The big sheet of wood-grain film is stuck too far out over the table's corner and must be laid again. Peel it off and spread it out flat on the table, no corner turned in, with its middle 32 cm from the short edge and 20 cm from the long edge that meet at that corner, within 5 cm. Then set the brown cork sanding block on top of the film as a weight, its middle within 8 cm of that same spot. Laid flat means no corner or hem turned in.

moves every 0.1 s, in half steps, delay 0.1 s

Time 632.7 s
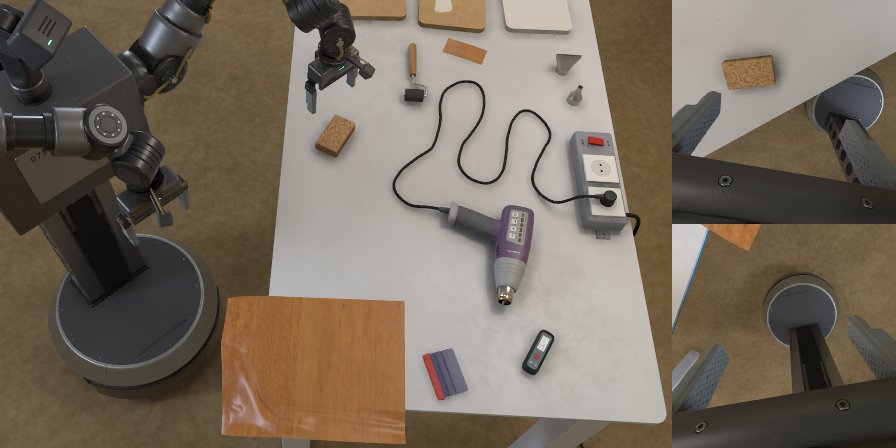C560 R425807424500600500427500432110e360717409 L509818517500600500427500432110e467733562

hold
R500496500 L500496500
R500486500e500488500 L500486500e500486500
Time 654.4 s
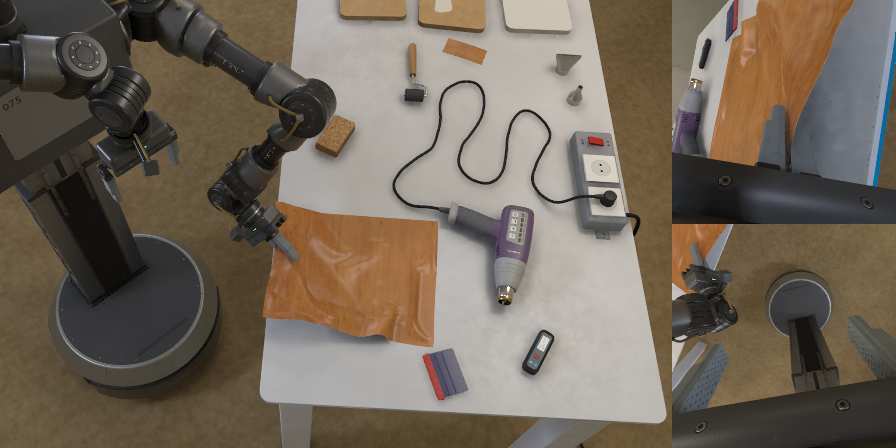C560 R426767424500600500427500432110e361677409 L491873439572547448448585505002e495785479

L478534505498500483500
L478526505499500487511e475554502
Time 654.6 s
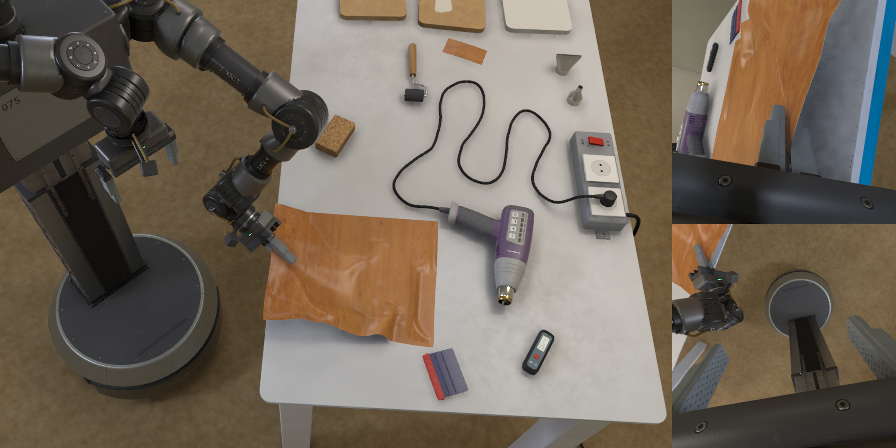C560 R425767424500600500427500432110e360677409 L489877439575541448454589505002e491792478

hold
hold
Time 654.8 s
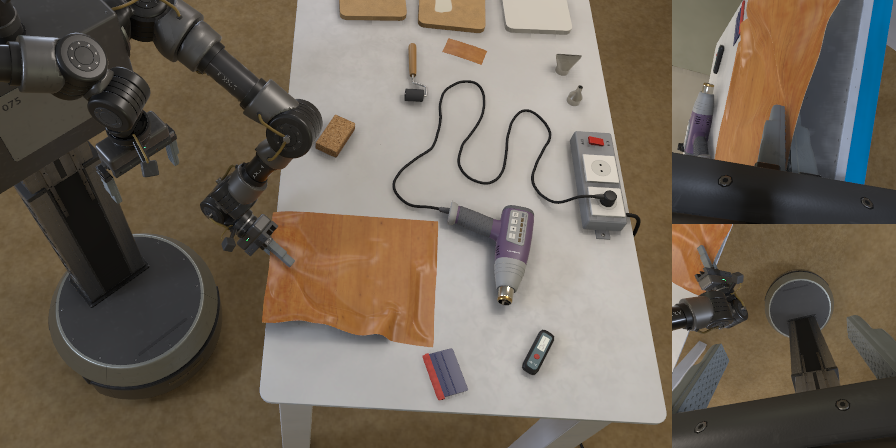C560 R426767424500600500427500432110e360677409 L489880439577537448459591504002e489797478

hold
hold
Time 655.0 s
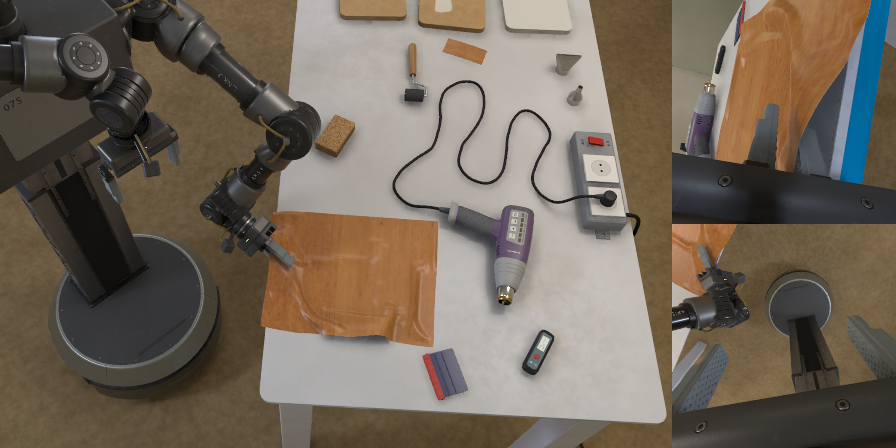C560 R426767424500600500427500432110e361677409 L489880439577536448460592504012e488799478

hold
hold
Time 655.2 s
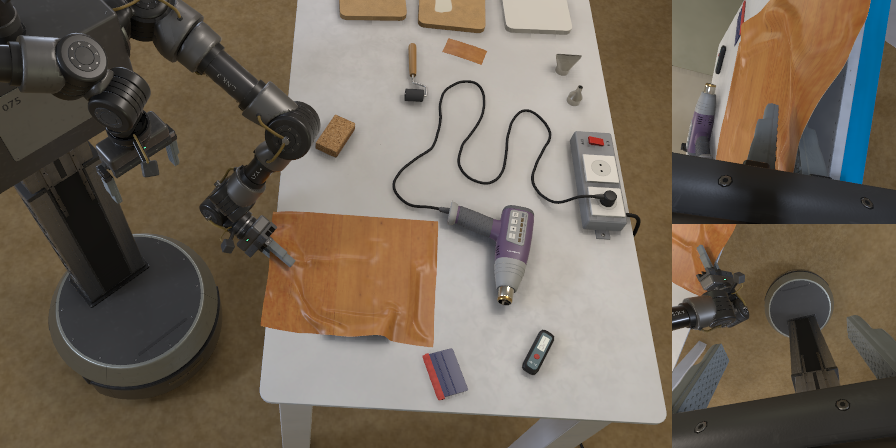C560 R426767424500600500427500432110e360677409 L489880439578536448460592504012e488799478

L479494509500500502507
L472488516
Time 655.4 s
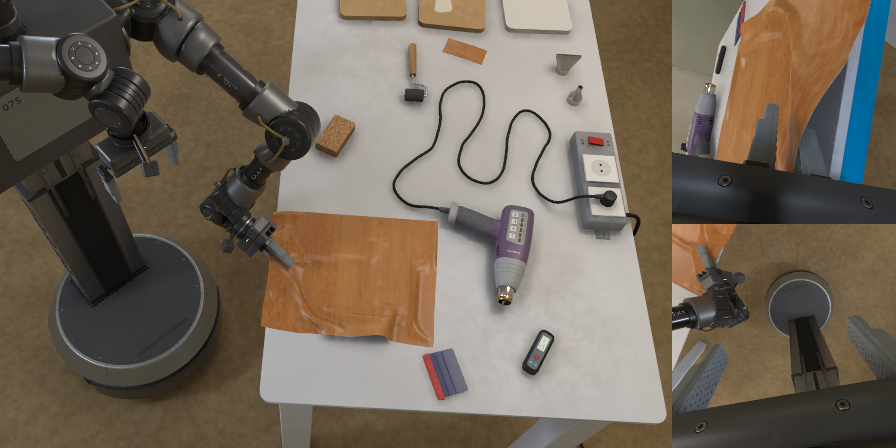C560 R426767424500600500427500432110e360677409 L489880439578536448460592504012e488799478

L460484523501500504500e507518530
L448486531501500506500e506530545
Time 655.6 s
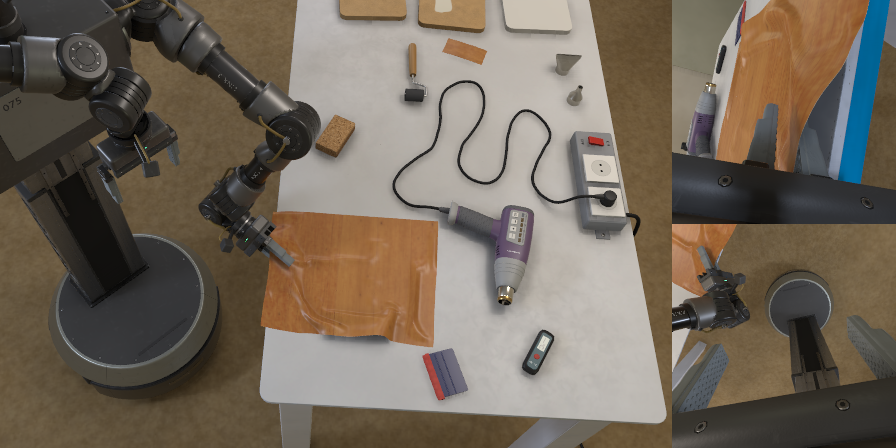C560 R426767424500600500427500432110e360677409 L488880440578535448461592503018e488799479

L440484535500502508500e505536550
L440482537500502508500e502532544
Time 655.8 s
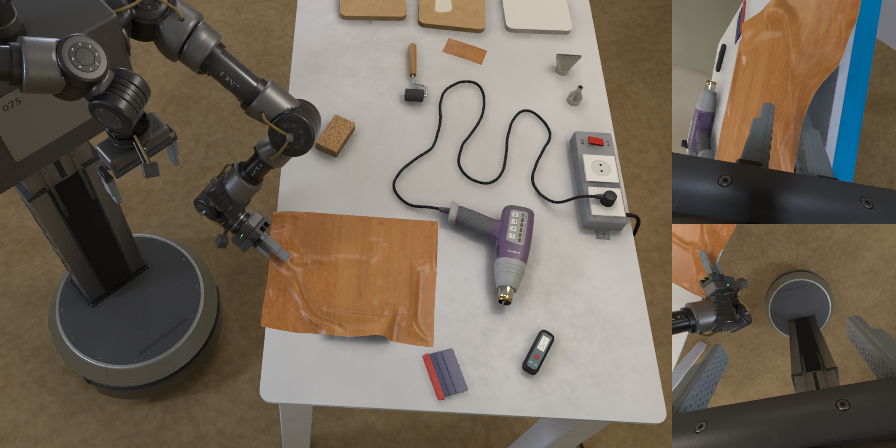C560 R426767424500600500427500432110e360677409 L484878442577537449459591504019e489802483

L447484535e500524535
L459488527499500504500e497520522
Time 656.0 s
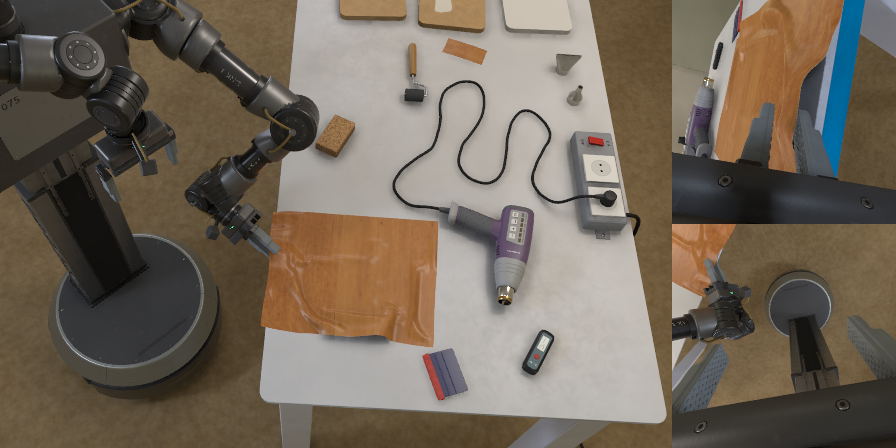C560 R425767424500600500427500432110e360677409 L477877446576539448456590504019e489805488

L474494514e497512512
hold
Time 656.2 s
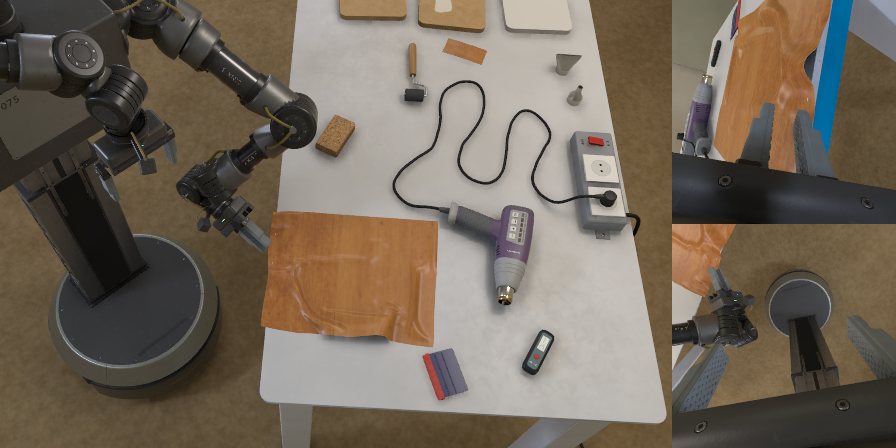C560 R425767424500600500427500432110e360677409 L474876449576540448456590504019e489807490

hold
hold
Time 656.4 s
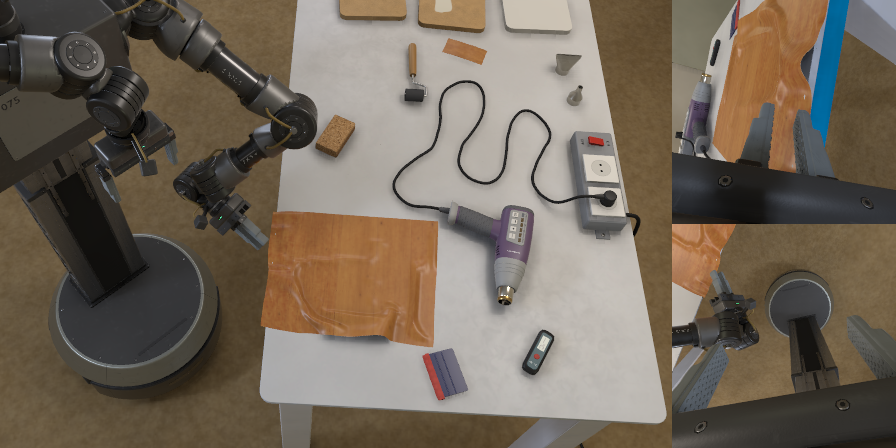C560 R425767424500600500427500432110e360677409 L472875450575541448455589504019e489808491

L507490506503496507504
L515478514505492515512
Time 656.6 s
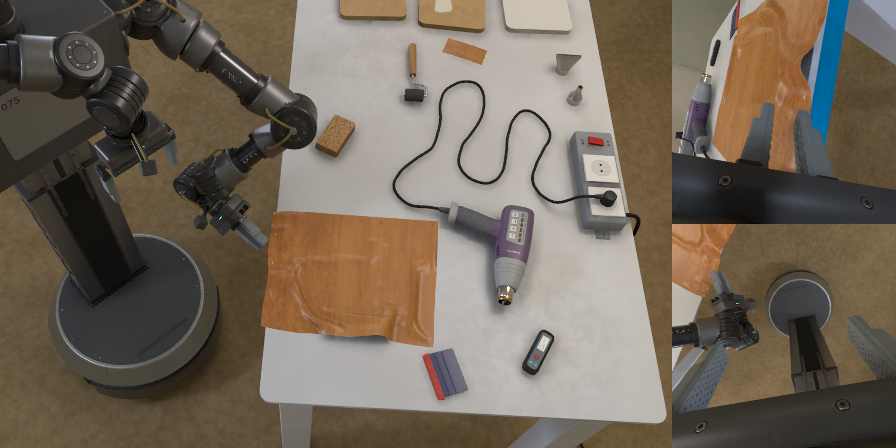C560 R425767424500600500427500432110e360677409 L472875450575540448455589504019e489808491

L527466523507488524500
L536458531510486529510
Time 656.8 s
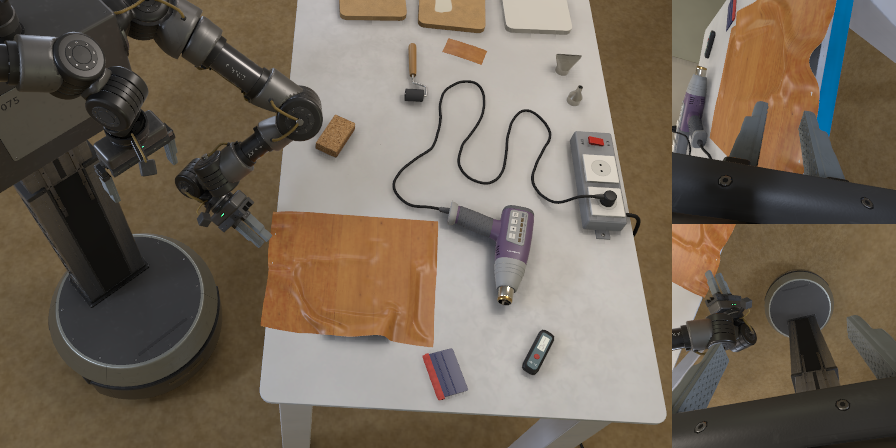C560 R425767424500600500427500432110e360677409 L474872452574547452448586504031e492805494

L541454543511488533500
L542456557510492535509
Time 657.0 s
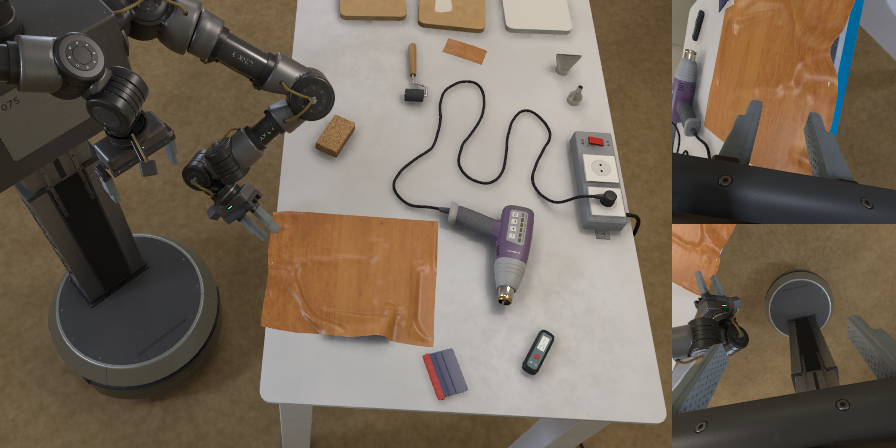C560 R425767424500600500427500432110e360677409 L478868455571557458439579504040e497801504

L544464574508498535500
L543474580507506530500
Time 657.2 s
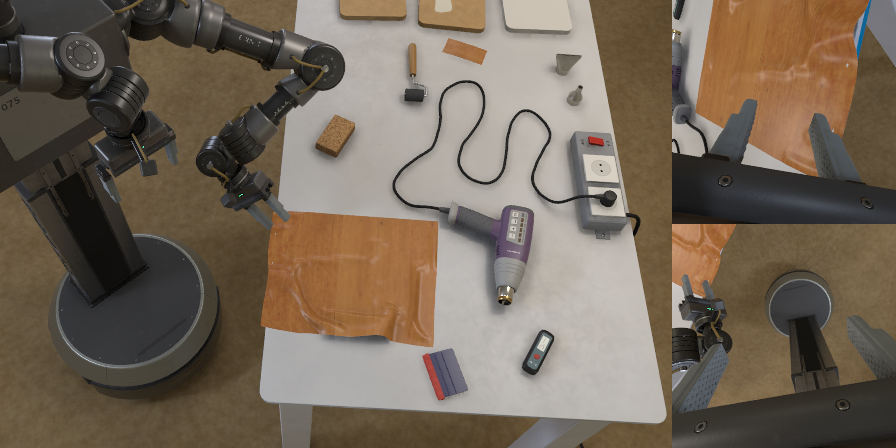C560 R425767424500600500427500432110e360677409 L482864461564567462430571505049e501794519

L527486558506506520500e502448595
Le488498559
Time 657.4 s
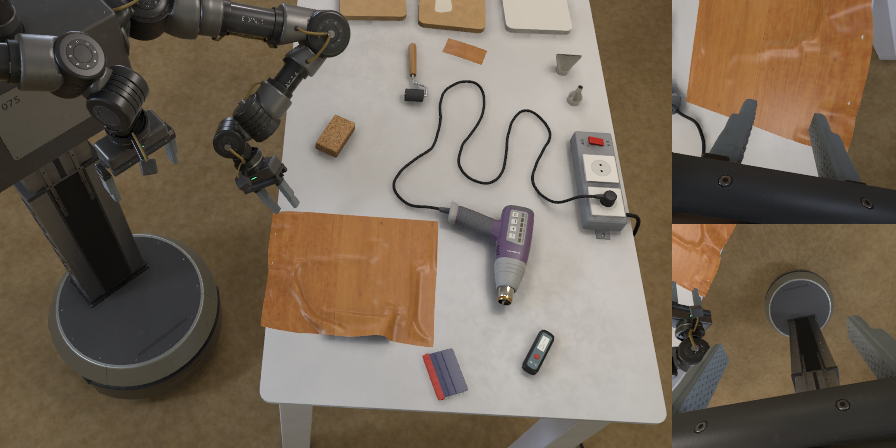C560 R425767424500600500427500432110e360677409 L486861470556573462423563509049e503786534

L501502504501500502500e482528541
Le482530535
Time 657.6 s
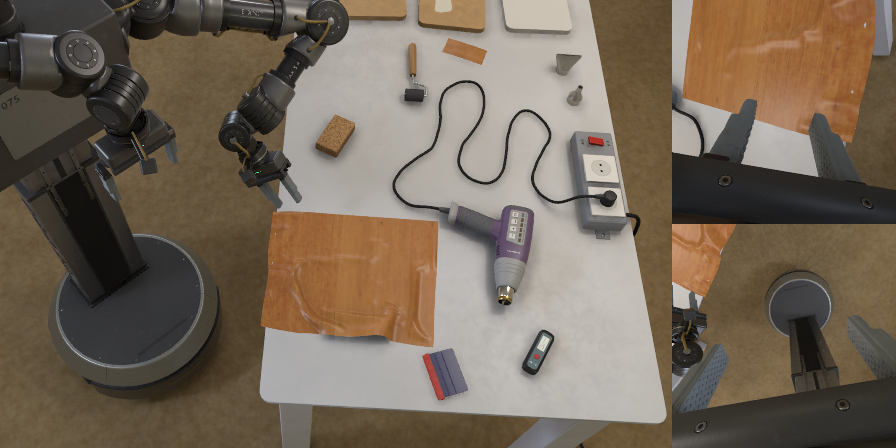C560 R425767425500600500427500432110e360677409 L487861471555575462422562510049e502784540

Le482530533
Le480528530
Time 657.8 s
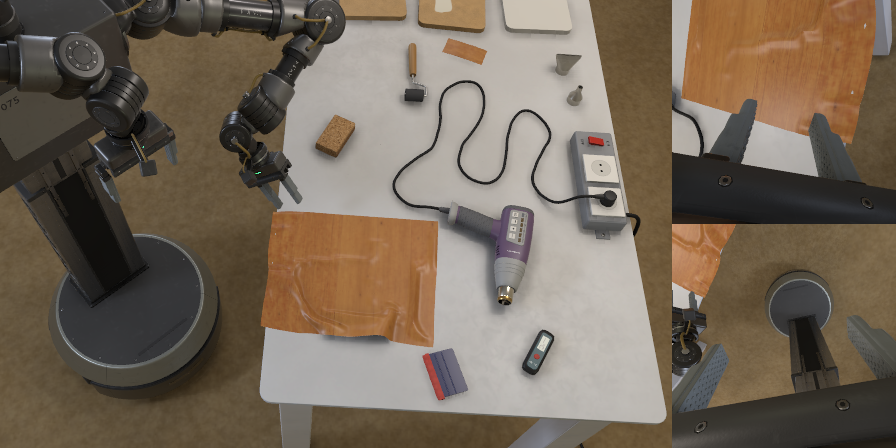C560 R425767424500600500427500432110e360677409 L487861471554575462422562510049e500787544

Le481528528
Le479528526
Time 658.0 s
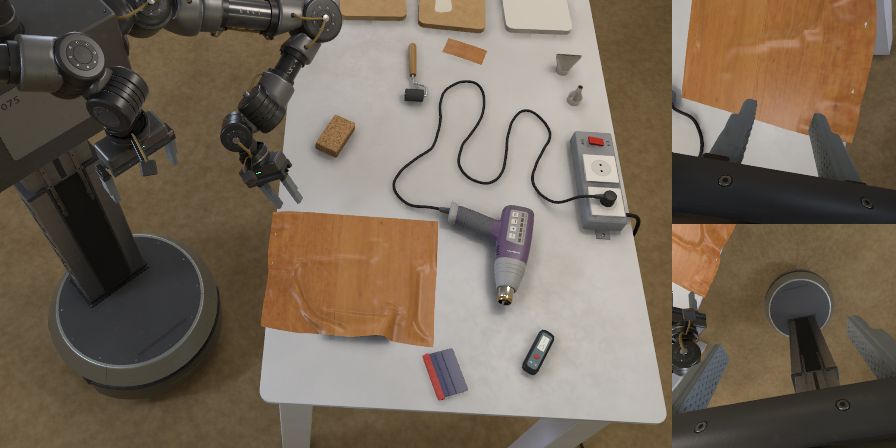C560 R425767424500600500427500432110e361677409 L487862471554575462422562510049e498790547

Le479528526
L505498514501502504507e477512546
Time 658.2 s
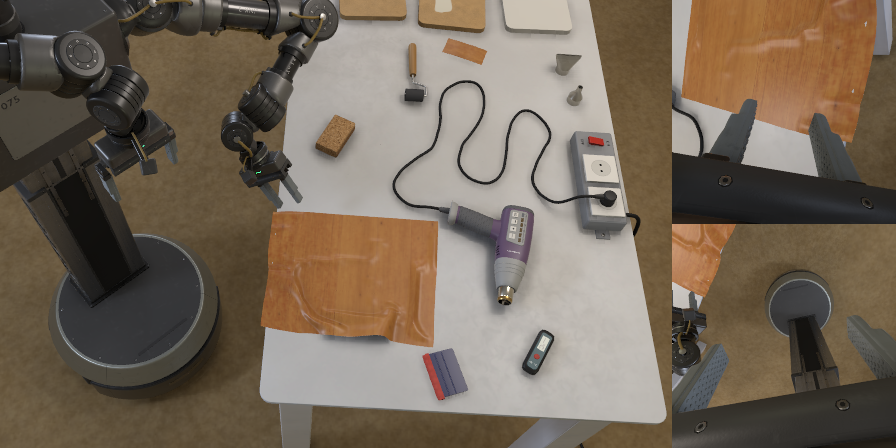C560 R425767424500600500427500432110e361677409 L487862471554575462422562510049e496793550

L522496553505508514500e472468590
L539494587507512522515
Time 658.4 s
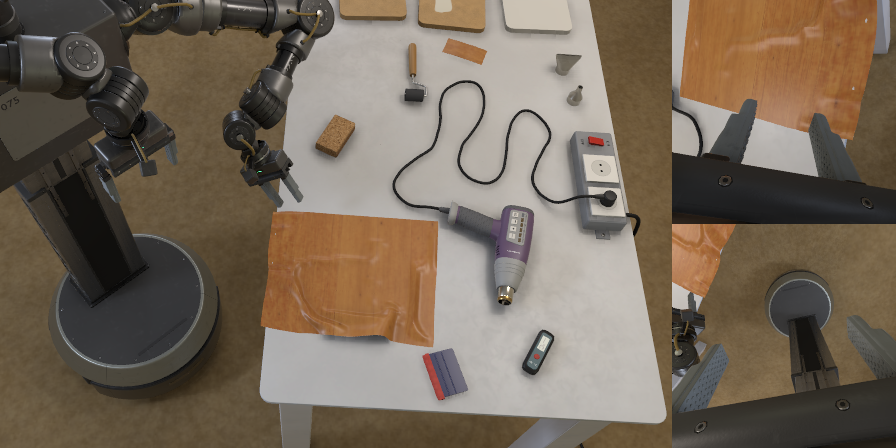C560 R425767424500600500427500432110e361677409 L488862473552577462420560511050e494795554

L545490603506514526500
L545490605506516528508
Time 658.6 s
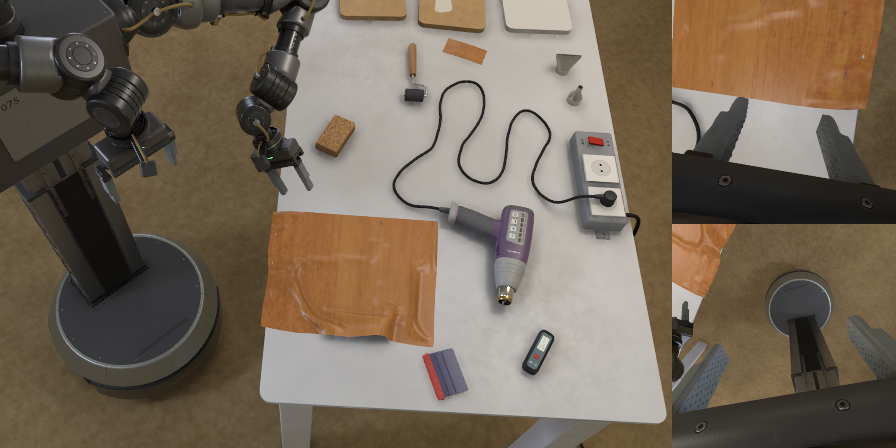C560 R425767424500600500427500432110e361677409 L492861483544582463416552516064e491787565

L543490603508516529500
L543490603508516527507
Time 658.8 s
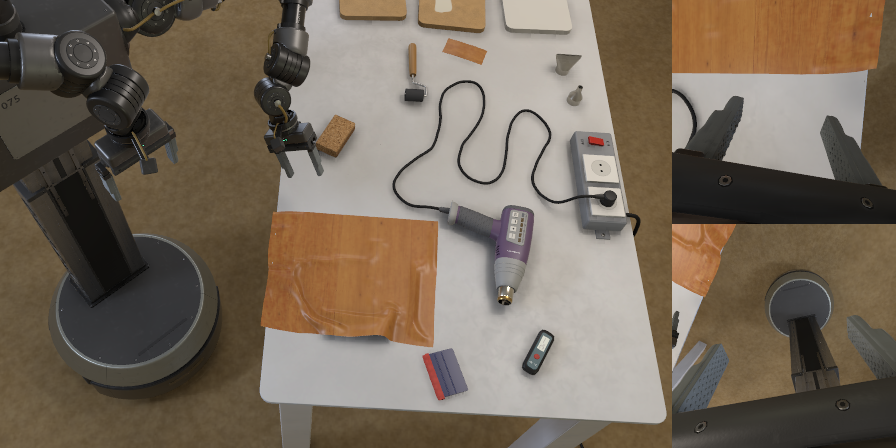C560 R425767425500600500427500432110e360677409 L497860494534586462413544522072e489774575

L542490602508514527500
L543490605508514529508
